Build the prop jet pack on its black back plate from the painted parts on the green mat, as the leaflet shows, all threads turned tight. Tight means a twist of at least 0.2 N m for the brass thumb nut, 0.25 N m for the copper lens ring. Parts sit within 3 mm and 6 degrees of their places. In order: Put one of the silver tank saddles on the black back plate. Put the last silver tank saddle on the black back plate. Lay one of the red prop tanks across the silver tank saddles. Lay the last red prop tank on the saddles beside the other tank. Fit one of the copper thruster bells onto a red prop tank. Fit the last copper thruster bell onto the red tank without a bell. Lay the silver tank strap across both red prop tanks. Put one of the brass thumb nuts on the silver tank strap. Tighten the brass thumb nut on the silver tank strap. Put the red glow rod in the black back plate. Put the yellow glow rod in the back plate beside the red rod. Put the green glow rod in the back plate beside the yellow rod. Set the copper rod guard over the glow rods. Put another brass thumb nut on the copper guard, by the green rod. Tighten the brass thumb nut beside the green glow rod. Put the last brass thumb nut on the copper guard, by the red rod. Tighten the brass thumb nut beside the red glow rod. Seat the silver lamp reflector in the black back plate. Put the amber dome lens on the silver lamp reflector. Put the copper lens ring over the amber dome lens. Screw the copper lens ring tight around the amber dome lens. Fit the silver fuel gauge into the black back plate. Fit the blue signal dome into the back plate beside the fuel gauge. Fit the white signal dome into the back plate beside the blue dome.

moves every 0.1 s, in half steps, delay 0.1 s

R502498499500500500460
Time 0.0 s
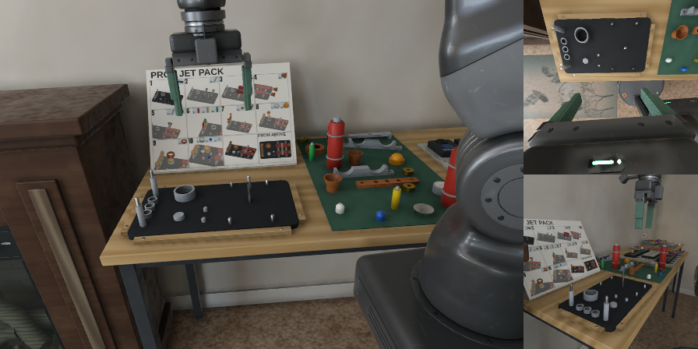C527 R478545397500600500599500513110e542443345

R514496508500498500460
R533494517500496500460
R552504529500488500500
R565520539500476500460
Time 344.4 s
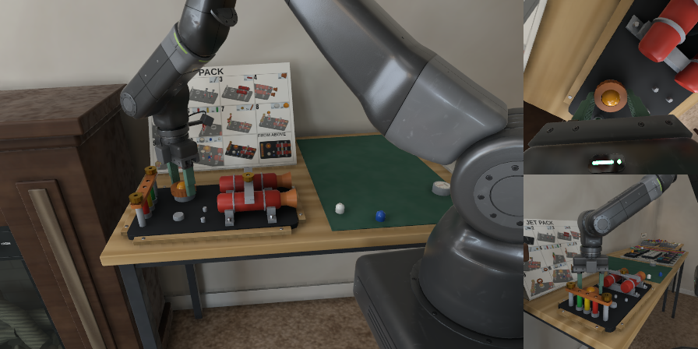C527 R450602427501600500561499421057e497481378

R501500497503610501500
R501500497503610501500
R501498497503584501500
R502498499503540501500
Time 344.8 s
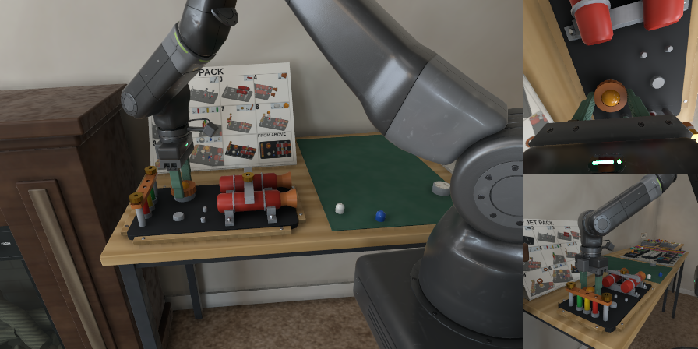C527 R450602427500600499492499400057e497481378

hold
R502498499502502499500
hold
hold
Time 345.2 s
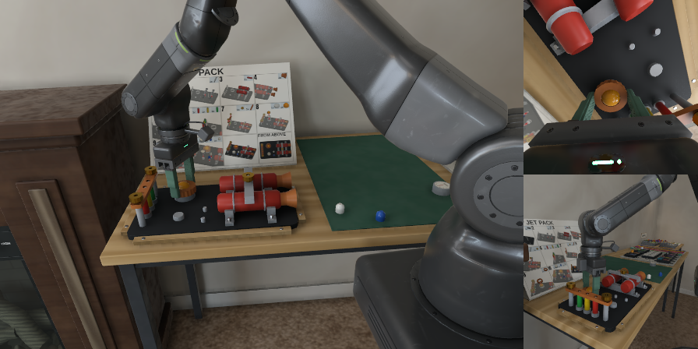C527 R450602427500600499464499407057e497481378

R501498497502500499510
R501498497502500499509
hold
hold
R502498499502474499500
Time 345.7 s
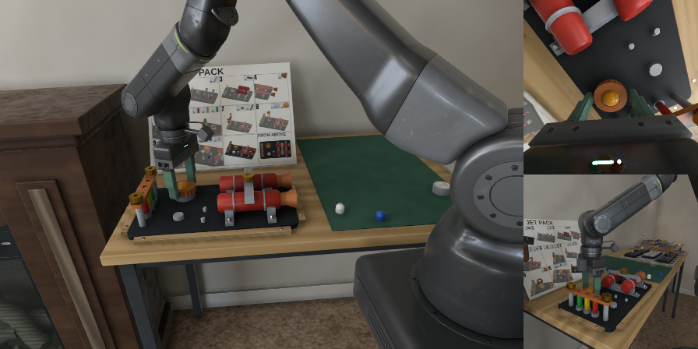C527 R450602427500600499464499407066e497481378

R502498499500430500500
R502498499500400500500
R502498499500392500500
R502498499500390500500
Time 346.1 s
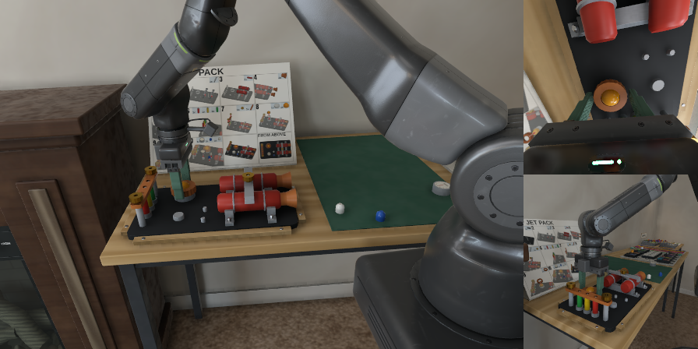C527 R450602427500600500509500400066e497481378

R502498499501390502500
R504498499501390502500
R503498497500390500500
R501498497500390500500
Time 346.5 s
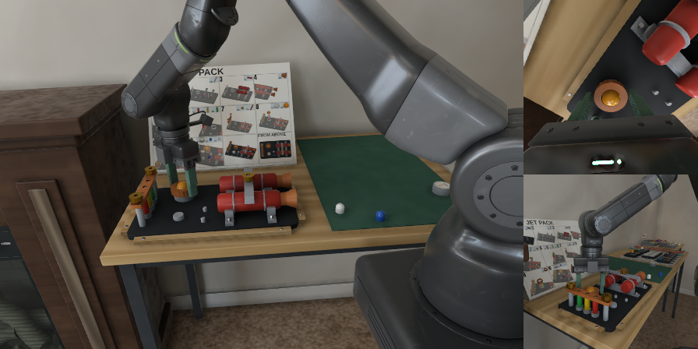C527 R450602427500600500580501440066e497480378

R502498499500390500500
R502498499500390500500
R502498499500390500500
R501498497500390500500
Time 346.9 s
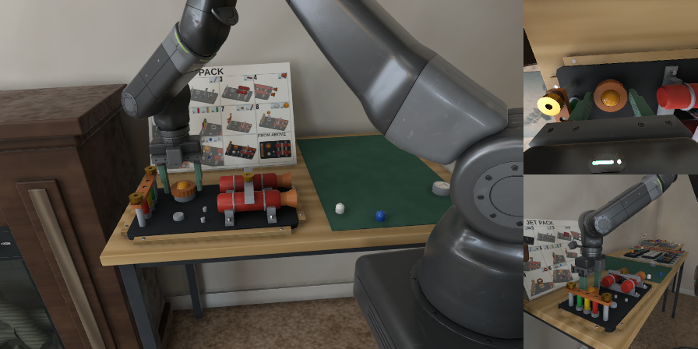C527 R450602427500600500598500519066e497481378

R501498497500392500500
R502498499500392500500
R502498499501390502500
R502498499501390502500
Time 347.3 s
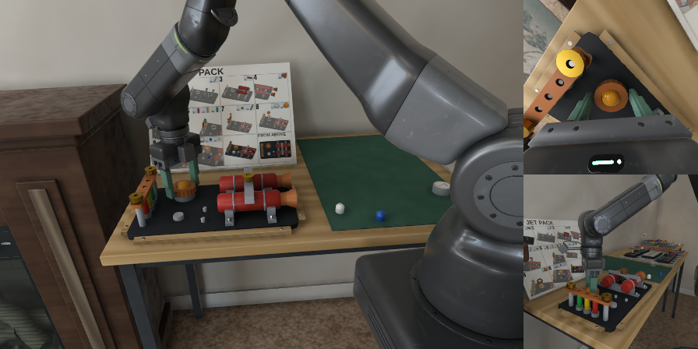C527 R450602427500600500552500585066e497481378

R502498499502390499500
R502498499502390499500
R501498497500390500500
R503498497500390500500
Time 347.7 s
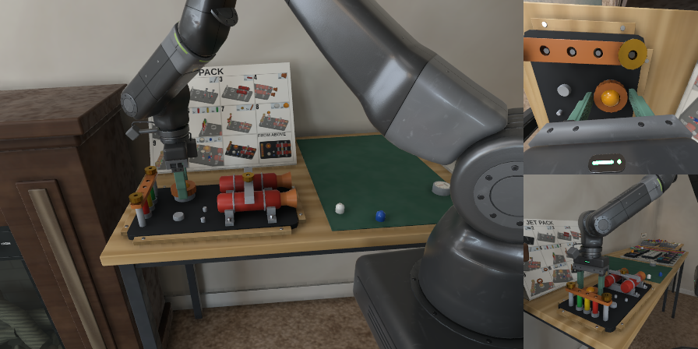C527 R450602427500600500471500596066e497481378

R504498499500390500500
R502498499501390502500
R502498499501390502500
R501498497500390500500
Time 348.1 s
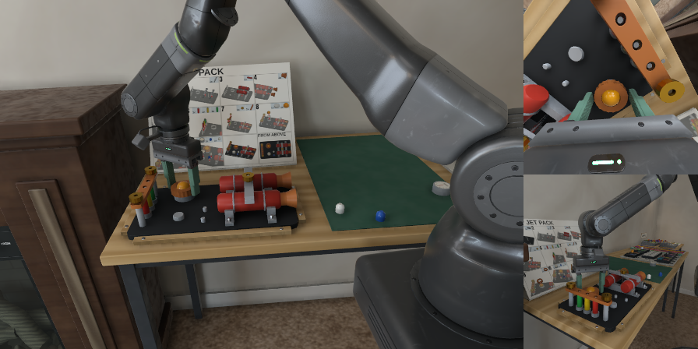C527 R450602427500600500410500543066e497481378

R501498497500390500500
R502498499500390500500
R502498499500390500500
R502498499501416502500
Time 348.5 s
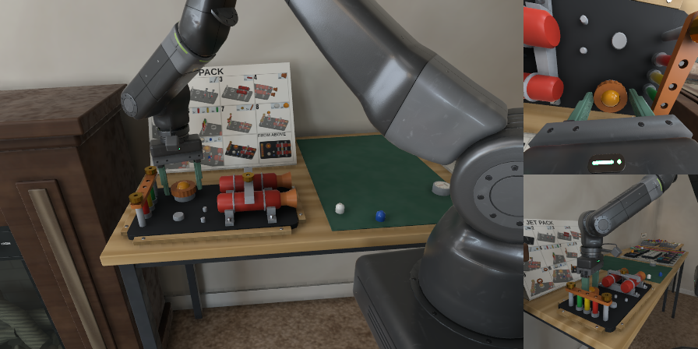C527 R450602427500600500408500461066e497481378

R501498497501460502500
hold
hold
hold
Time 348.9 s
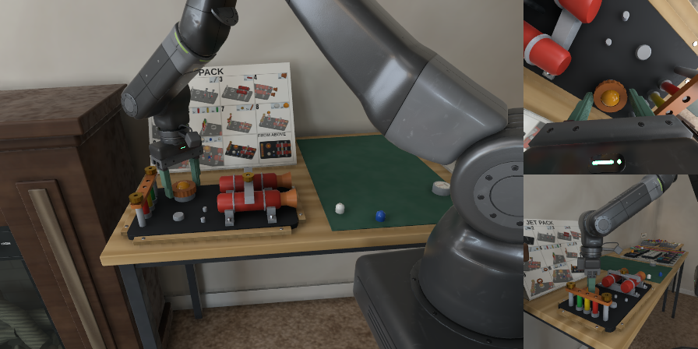C527 R450602427500600500429500429066e497481378

R502498499500500500460
R502498499500500500460
R502498499500500500460
hold
R504498499500500500460
R501498497500500500490
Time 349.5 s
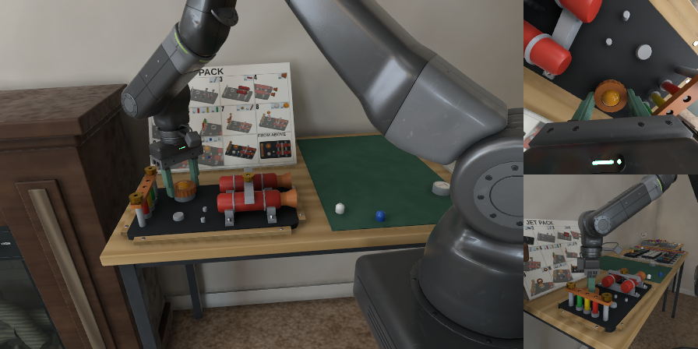C527 R450602427500600500429500429057e497481378

R501498497500526500490
R501498497500570500490
R501498497500600500500
R501498497500608500500
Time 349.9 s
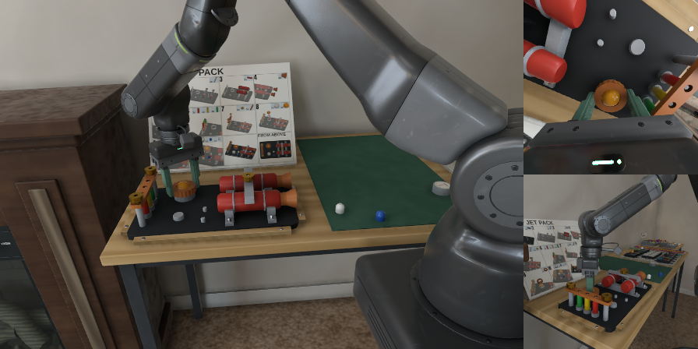C527 R450602427500600500414500449057e497481378

R502498499500610500500
R502498499500610500500
R501498497500610500500
R501498497500610500500
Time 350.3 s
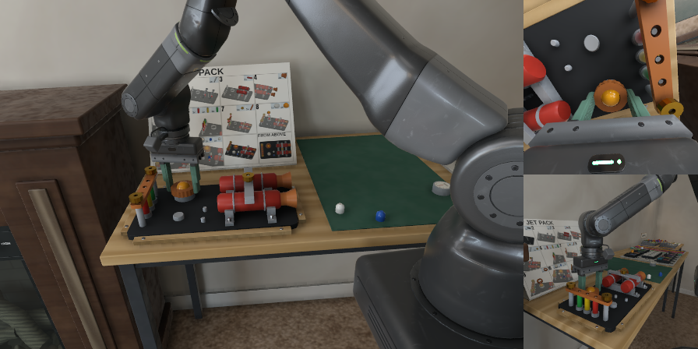C527 R450602427500600500404500529057e497481378

R501498497500610500500
R501498497500610500500
R501498497500610500500
R501498497498610501500
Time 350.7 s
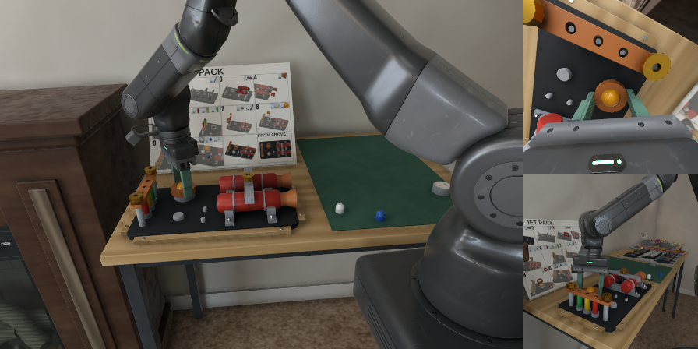C527 R450602427500600500457499590057e497481378

R501498497498610501500
R501498497498610501500
R501498497498610501500
R501498497498610501500
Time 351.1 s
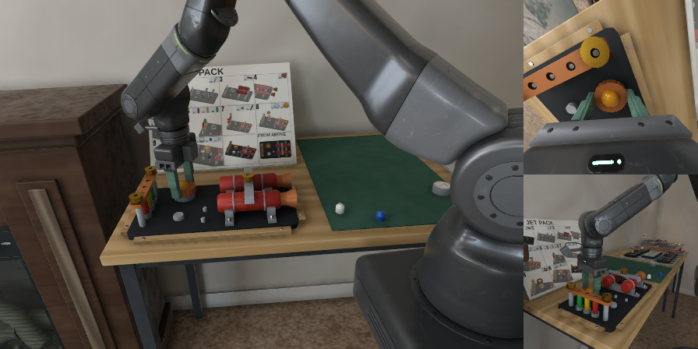C527 R450602427500600501529499596057e497481377

R501498497498610501500
R501498497499610503500
R501498497499610503500
R501498497499610503500
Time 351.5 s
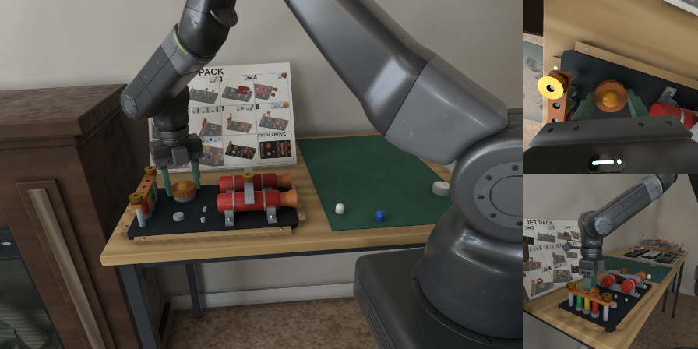C527 R450602427501600500594499533057e497481378

R501498497501610502500
R501498497501610502500
R501498497501610502500
R502498499501610502500
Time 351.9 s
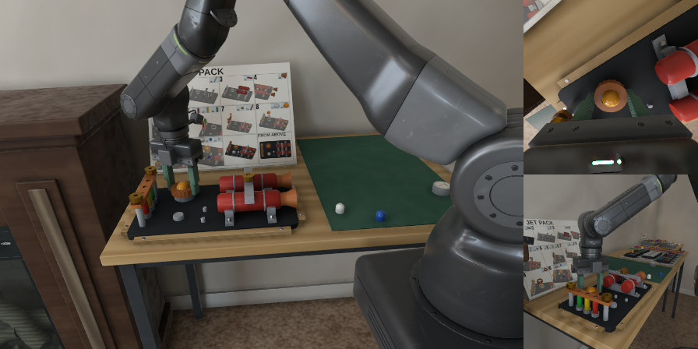C527 R450602427501600500588499452057e497481378

R502498499501610502500
R502498499501610502500
R501498497503610501500
R501498497503610501500
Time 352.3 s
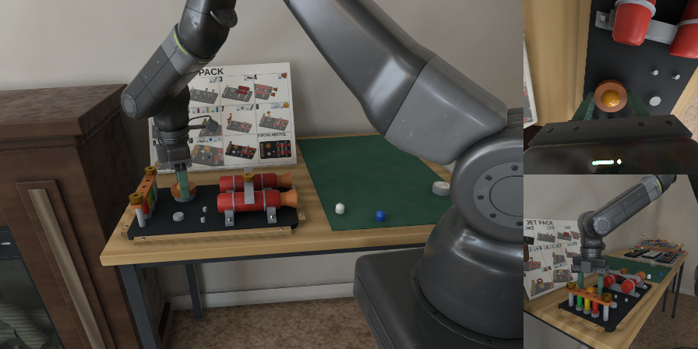C527 R450602427500600499534499406057e497481378

R501498497503586501500
R502498499502542499500
hold
hold
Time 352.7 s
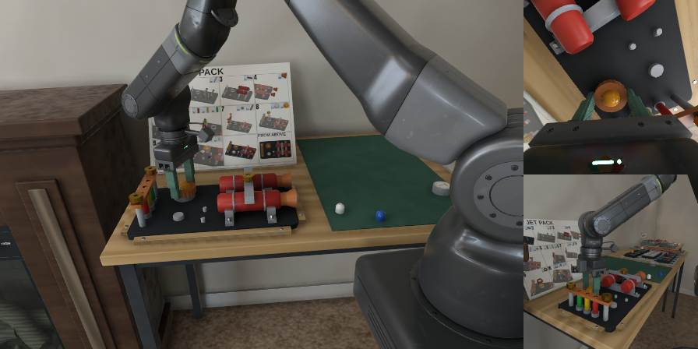C527 R450602427500600499466499406057e497481378

R502496499502500499510
R501496497502500499509
hold
hold
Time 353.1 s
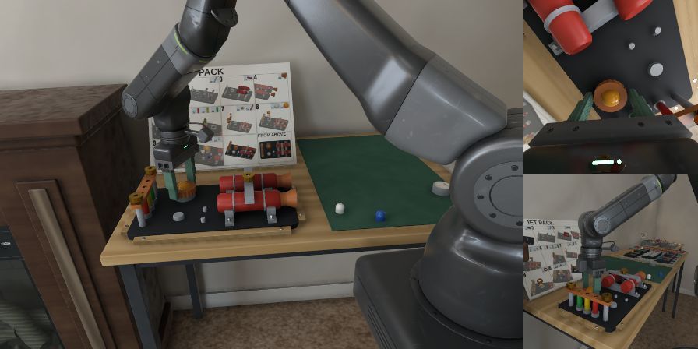C527 R450602427500600500464500407067e497481378

R504500499500492500500
R502500499500458500500
R502498499500424500500
R502498499501408502500
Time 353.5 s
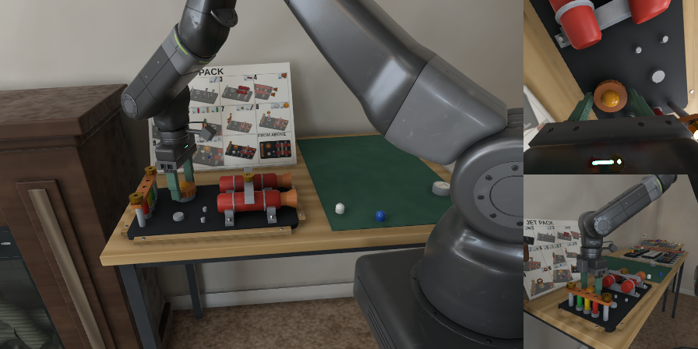C527 R450602427500600500485500401066e497481378

R502498499501404502500
R502498499500402500500
R502498499500402500500
R502498499500404500500
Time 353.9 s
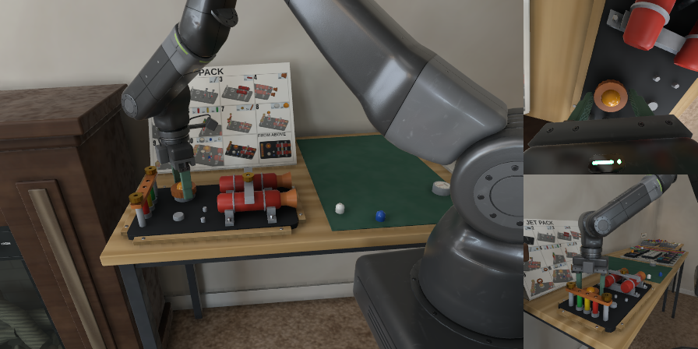C527 R450602427500600500547500412066e497481378

R503496497500404500500
R501498497500404500500
R502498499501404502500
R502498499501404502500
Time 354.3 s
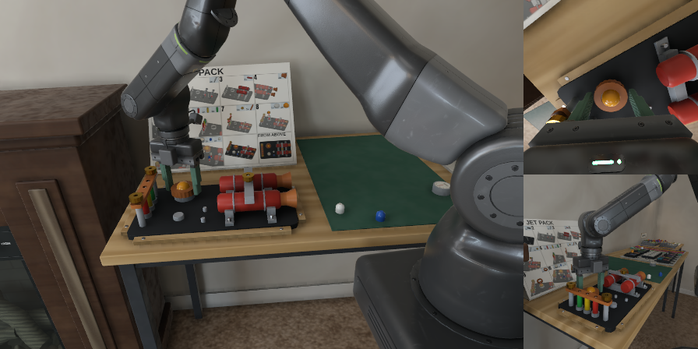C527 R450602427500600500594500466066e497481378

R502498499500404500500
R501498497502404499500
R501498497502410499500
R504496499500444500500
